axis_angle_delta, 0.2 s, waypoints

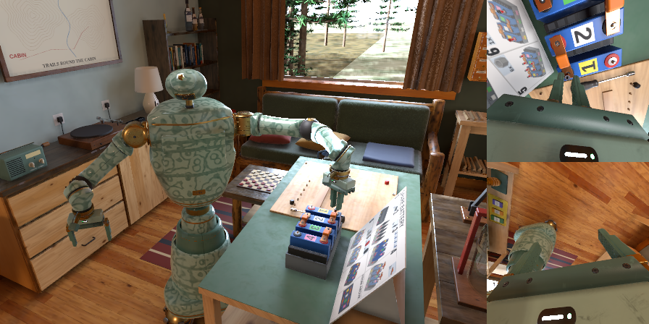R 373 -430 49, -9 0 -100, 0 -100 0, 110. L 568 457 157, 1 0 -100, -95 -33 -1, 16. Base. Camera 1474 -119 802, -88 22 -41, 25 97 -2

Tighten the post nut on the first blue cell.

right position: 0.0 0.0 0.0
left position: 0.0 -0.1 -0.7; rotation: 0.00 0.00 1.00 8.5
